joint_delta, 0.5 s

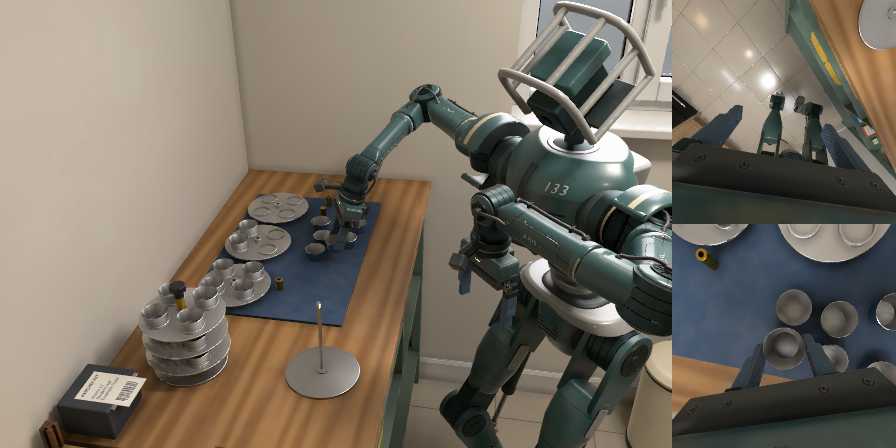R joints 78 100 -95 126 -114 62 49, 347 -447 71, 32 -11 -94, -29 -96 1, 52. L joints 109 42 -89 126 110 -93 84, 329 126 235, 0 0 -100, 0 -100 0, 110. Torso joints 416. Base. Camera 1014 917 1021, -38 -77 -51, -89 46 -4

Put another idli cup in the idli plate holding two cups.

R518374563250593541376490
